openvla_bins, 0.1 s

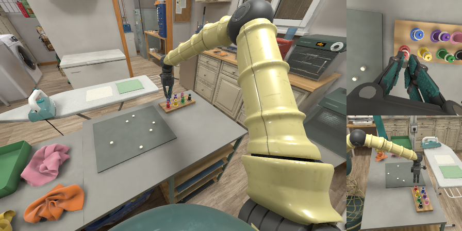R -40 -153 919, 0 76 65, 95 -21 24, 13. Base. Camera 625, 0 -76 -65

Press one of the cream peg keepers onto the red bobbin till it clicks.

129 128 129 128 128 128 0 128 128 128
